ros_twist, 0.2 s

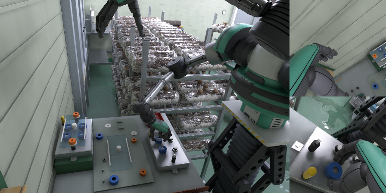R 324 -191 58, 0 1 -100, -100 7 0, 41, tips 15 19 124, 23 75 125, 6 75 125, -10 41 66, -22 40 59. L 533 -50 605, 0 0 -100, -100 0 0, 96, tips 15 12 123, 21 -106 124, 4 -106 125, -13 -107 122, -28 -104 102. Base. Camera 603 526 720, -22 -85 -48, -97 22 6

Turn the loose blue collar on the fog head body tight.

right_twist: {linear: {x: 0.000, y: 0.000, z: 0.000}, angular: {x: 0.00, y: 0.00, z: 0.00}}
right_gripper: {position: 0.041}
right_thumb: {thumb_x: 0.000, thumb_y: 0.000, thumb_z: 0.000}
right_index: {index_x: 0.000, index_y: 0.000, index_z: 0.000}
right_middle: {middle_x: 0.000, middle_y: 0.000, middle_z: 0.000}
right_ring: {ring_x: 0.000, ring_y: 0.000, ring_z: 0.000}
right_little: {little_x: 0.000, little_y: 0.000, little_z: 0.000}
left_twist: {linear: {x: 0.000, y: 0.000, z: 0.000}, angular: {x: 0.00, y: 0.00, z: 0.00}}
left_gripper: {position: 0.096}
left_thumb: {thumb_x: 0.000, thumb_y: 0.000, thumb_z: 0.000}
left_index: {index_x: 0.000, index_y: 0.000, index_z: 0.000}
left_middle: {middle_x: 0.000, middle_y: 0.000, middle_z: 0.000}
left_ring: {ring_x: 0.000, ring_y: 0.000, ring_z: 0.000}
left_little: {little_x: 0.000, little_y: 0.000, little_z: 0.000}
cmd_vel: {linear: {x: 0.000, y: 0.000}, angular: {z: 0.00}}
